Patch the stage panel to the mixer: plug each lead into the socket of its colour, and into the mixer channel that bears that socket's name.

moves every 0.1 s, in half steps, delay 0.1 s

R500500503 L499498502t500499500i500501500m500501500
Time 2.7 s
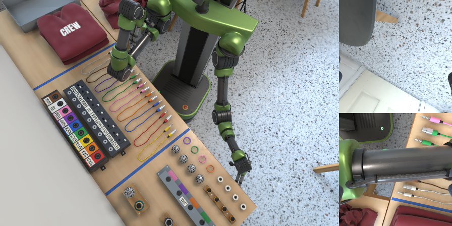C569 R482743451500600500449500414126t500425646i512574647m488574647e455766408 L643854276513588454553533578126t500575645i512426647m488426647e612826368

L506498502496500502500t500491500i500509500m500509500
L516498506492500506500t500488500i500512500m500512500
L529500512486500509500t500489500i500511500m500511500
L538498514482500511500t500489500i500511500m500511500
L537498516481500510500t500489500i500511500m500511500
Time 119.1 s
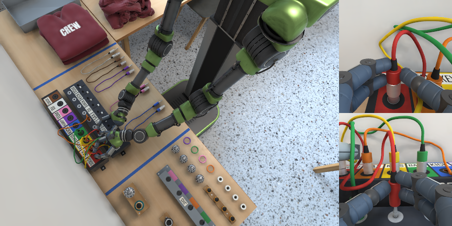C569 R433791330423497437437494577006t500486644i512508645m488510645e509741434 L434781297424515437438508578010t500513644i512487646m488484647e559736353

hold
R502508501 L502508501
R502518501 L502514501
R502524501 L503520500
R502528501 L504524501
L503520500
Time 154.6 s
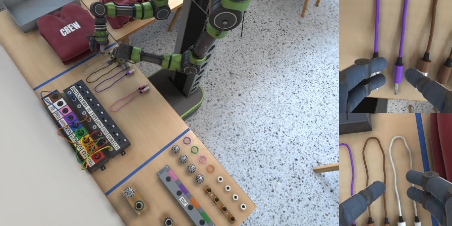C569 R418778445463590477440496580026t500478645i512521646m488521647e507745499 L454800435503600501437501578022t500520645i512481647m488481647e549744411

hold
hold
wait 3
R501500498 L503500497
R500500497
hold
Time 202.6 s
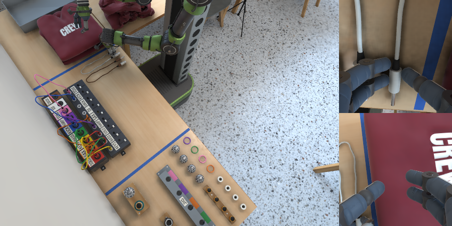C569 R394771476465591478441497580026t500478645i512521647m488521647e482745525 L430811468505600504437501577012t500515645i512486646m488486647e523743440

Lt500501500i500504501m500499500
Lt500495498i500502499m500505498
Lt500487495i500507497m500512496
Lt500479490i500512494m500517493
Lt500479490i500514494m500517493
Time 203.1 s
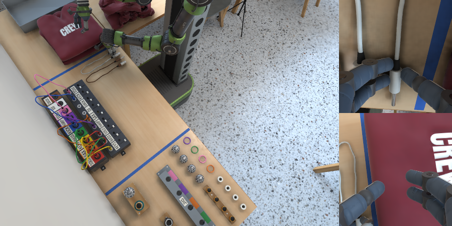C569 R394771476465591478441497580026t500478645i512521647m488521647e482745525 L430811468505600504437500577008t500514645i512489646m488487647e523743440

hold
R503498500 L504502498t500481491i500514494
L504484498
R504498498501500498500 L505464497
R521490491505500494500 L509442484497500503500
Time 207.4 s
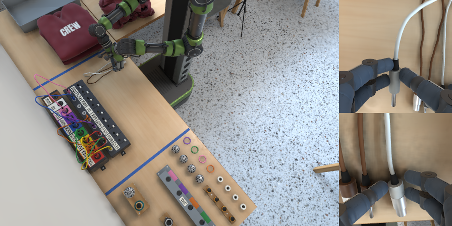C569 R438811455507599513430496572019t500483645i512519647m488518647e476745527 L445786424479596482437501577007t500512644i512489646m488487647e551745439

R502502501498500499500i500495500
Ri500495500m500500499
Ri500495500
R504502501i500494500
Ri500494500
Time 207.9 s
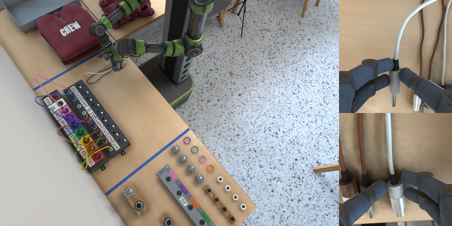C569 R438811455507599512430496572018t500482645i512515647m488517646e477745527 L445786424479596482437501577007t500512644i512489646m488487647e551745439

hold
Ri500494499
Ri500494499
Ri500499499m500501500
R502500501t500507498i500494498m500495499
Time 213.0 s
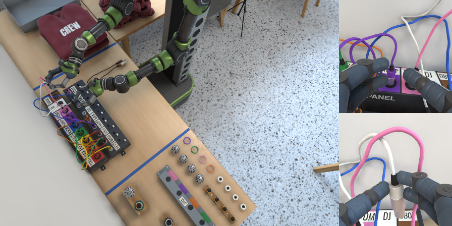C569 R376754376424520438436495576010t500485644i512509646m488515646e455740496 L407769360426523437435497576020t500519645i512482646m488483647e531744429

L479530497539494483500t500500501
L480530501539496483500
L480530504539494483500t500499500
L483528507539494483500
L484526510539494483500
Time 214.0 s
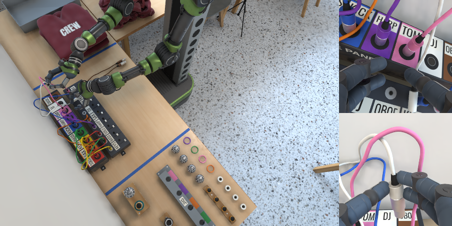C569 R376754376424520438436495576010t500485644i512509646m488515646e455740496 L399783362443572460425475561022t500520645i512481647m488481647e517740420

L489510525539494483500
L489506528537494485500
L489502528536496486500
L490500523529496488500
L494498519522496490500
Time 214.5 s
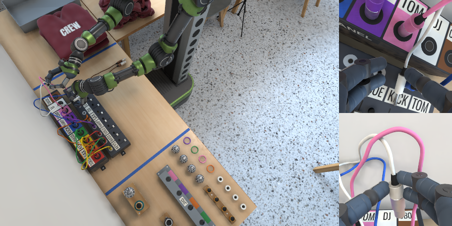C569 R376754376424520438436495576010t500485644i512509646m488515646e455740496 L396786368455587480419470550022t500520645i512481647m488481647e509737416

L497498513514498493500
hold
hold
hold
L494514498497500503500
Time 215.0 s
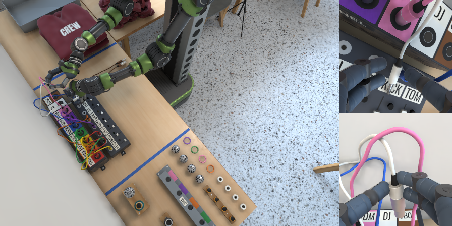C569 R376754376424520438436495576010t500485644i512509646m488515646e455740496 L395786371460591489417469546022t500520645i512481647m488481647e506735414

L487528497495500503500
L483540496492500503500
L483542496492500503500
L494534492493500502500t500501500
L506522490
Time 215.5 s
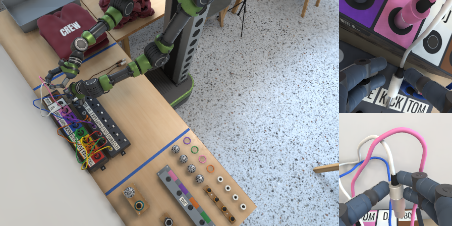C569 R376754376424520438436495576010t500485644i512509646m488515646e455740496 L392793370458589485417469547022t500520645i512481647m488481647e504734414

L520510486497500500500
L525504487
L519500490
Lt500499500
hold
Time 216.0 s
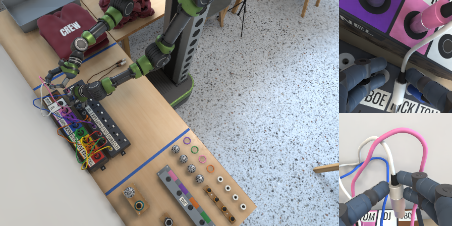C569 R376754376424520438436495576010t500485644i512509646m488515646e455740496 L395795367457589484418469547023t500521646i512481647m488481647e506735413

hold
hold
L508498499
L513498498
L510498504
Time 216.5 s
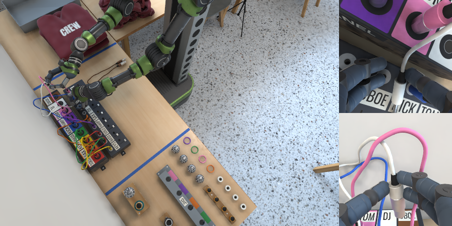C569 R376754376424520438436495576010t500485644i512509646m488515646e455740496 L396795366458589484418469548022t500520646i512481647m488481647e506735413

L504498514498498499500
L502500523
L503504524500498497500
L504504517
hold
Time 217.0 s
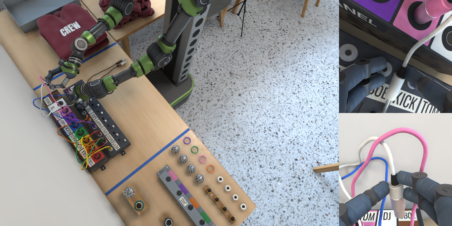C569 R376754376424520438436495576010t500485644i512509646m488515646e455740496 L397796369459590483417470547022t500520646i512481647m488481647e508736415

hold
Lt500496500i500504500m500505500
Lt500495500i500505500
Lt500495500i500505500m500505500
Lt500495500i500505500m500506500
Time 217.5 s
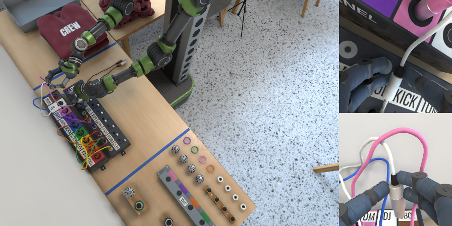C569 R376754376424520438436495576010t500485644i512509646m488515646e455740496 L397796370459590483417471547015t500517646i512484647m488484647e508736416

Lt500500499i500505500m500501500
Lt500501500i500505500
Li500506500
Li500506500
Li500506500
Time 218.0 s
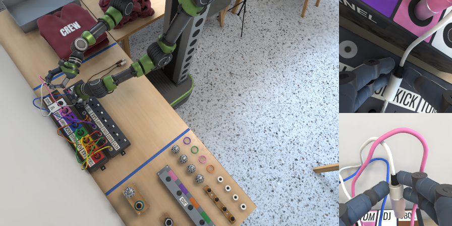C569 R376754376424520438436495576010t500485644i512509646m488515646e455740496 L397796370459590483417471547012t500517646i512491647m488485647e508736416

Li500506500
Li500506500
Lt500493498i500504498m500506498
Lt500488496i500507496m500510497
Lt500487495i500507495m500511496
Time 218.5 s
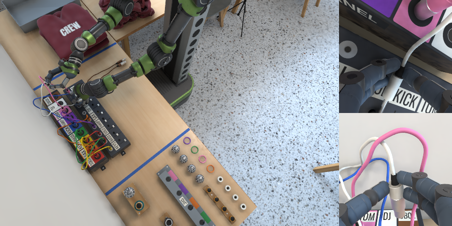C569 R376754376424520438436495576010t500485644i512509646m488515646e455740496 L397796370459590483417471547007t500516646i512497647m488486647e508736416

Lt500486494i500509495m500511496
Lt500484493i500511494m500513495
hold
Li500512494
Lt500484493m500514495
hold
Lt500483492m500514494
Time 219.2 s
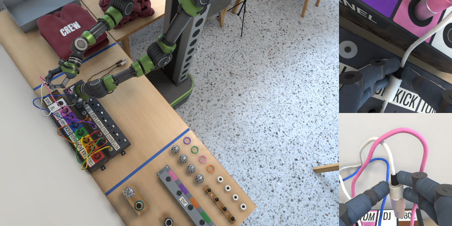C569 R376754376424520438436495576010t500485644i512509646m488515646e455740496 L397796370459590483417471547005t500514645i512497646m488487647e508736416

Li500513493m500515494
hold
Lt500482492
Li500514493
L498496496m500516493
L498496487t500481491
L503496481i500515492m500517493
L510500479
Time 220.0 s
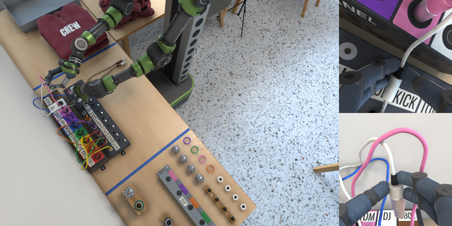C569 R376754376424520438436495576010t500485644i512509646m488515646e455740496 L397796369459590483417471547005t500514645i512497646m488487647e507736415

L510500485t500487494i500507495m500511495
Lt500499498i500493499m500500498
Lt500508501i500483501m500493500
Lt500509501i500482501m500492500
L502498501t500510502m500492501
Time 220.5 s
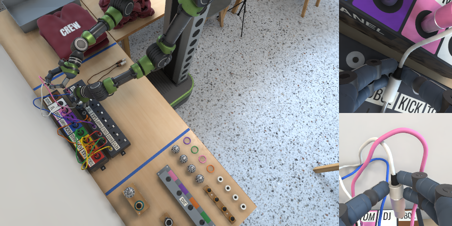C569 R376754376424520438436495576010t500485644i512509646m488515646e455740496 L398796366459590483417471547011t500515644i512491646m488485646e507736414

Lt500504500i500494500m500496500
Lt500501500m500499500
Lt500499500
hold
hold
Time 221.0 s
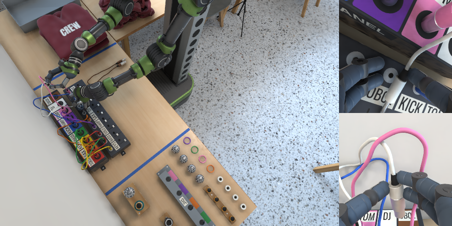C569 R376754376424520438436495576010t500485644i512509646m488515646e455740496 L398796366459590483417471547028t500523645i512478647m488478647e507736414

hold
L499498502500512500500
L496498502501524498500
L492496501503534497500
L492498501504536495500
L490496502503536497500
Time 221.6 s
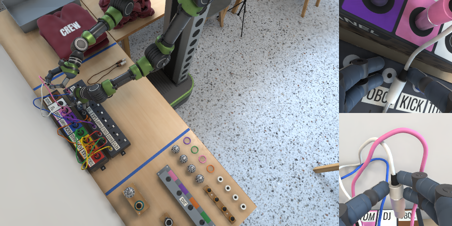C569 R376754376424520438436495576010t500485644i512509646m488515646e455740496 L397796366458590488422471556028t500523646i512478647m488478647e505734411

L490496502504536498500
L490496502504536498500
L492496501504534498500
L496496502503524497500
hold
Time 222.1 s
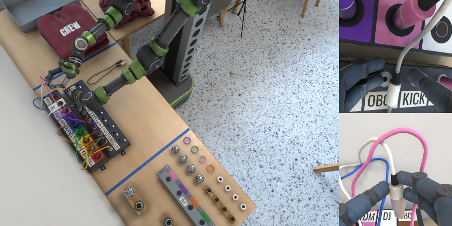C569 R376754376424520438436495576010t500485644i512509646m488515646e455740496 L395796367459591502439471574028t500523646i512478647m488478647e495725402

hold
hold
hold
hold
hold
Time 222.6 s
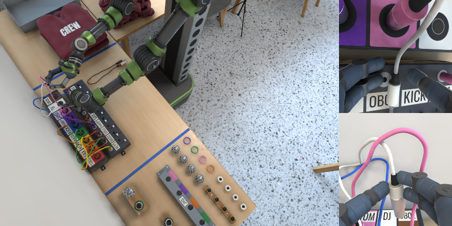C569 R376754376424520438436495576010t500485644i512509646m488515646e455740496 L394796367460591505443471577028t500523646i512478647m488478647e493723400

hold
hold
L508496509500502500500t500497500i500501500m500502500
L514498515498502499500t500492498i500505499m500505499
L520500517497502497500t500497499i500502499m500502499
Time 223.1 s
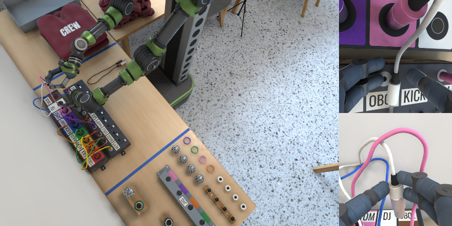C569 R376754376424520438436495576010t500485644i512509646m488515646e455740496 L395795367460591505443471577026t500521646i512479646m488479647e493723400

L518500516t500501500i500501500m500501500
L514498512m500499501
hold
hold
Lt500497500i500503500m500504500
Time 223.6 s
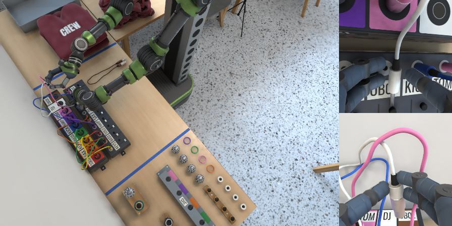C569 R376754376424520438436495576010t500485644i512509646m488515646e455740496 L398796369461592504443473578023t500521645i512480646m488480647e497727403

Lt500496500i500504500m500506500
Lt500496500i500504500
Lt500496500i500504500m500506500
Lt500496500i500504500m500506499
Lt500496500i500504500m500506499
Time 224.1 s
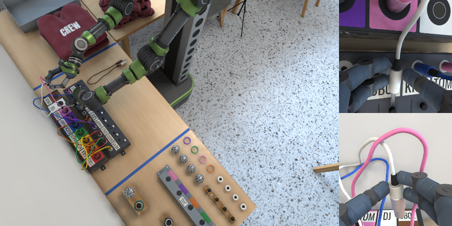C569 R376754376424520438436495576010t500485644i512509646m488515646e455740496 L398796369461592504443473578013t500516645i512485646m488486647e497727403

Lt500501500i500504500m500500499
Li500504501
Li500505500
Li500505500
Lt500496499i500503499m500502500
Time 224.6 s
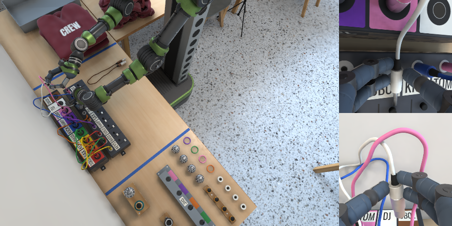C569 R376754376424520438436495576010t500485644i512509646m488515646e455740496 L398796369461592504443473578012t500517646i512490647m488487646e497727403

Lt500490496i500506497m500506498
Lt500488495i500507496m500507497
Li500508496m500507497
Lt500488495i500510495m500509496
Lt500487495i500512495m500510496
hold
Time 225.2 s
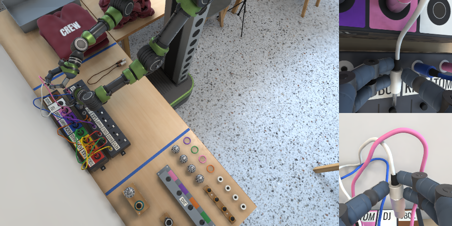C569 R376754376424520438436495576010t500485644i512509646m488515646e455740496 L398796369461592504443473578008t500514644i512490646m488488646e497727403

Li500511495
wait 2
R500504500 L498476499497500500500
R498512499497500500500 L497458495493500505500
R498520499 L499458492485498511500
R498524499496500499500 L507474492476496519500
R498528496496500499500 L512484492469494523500
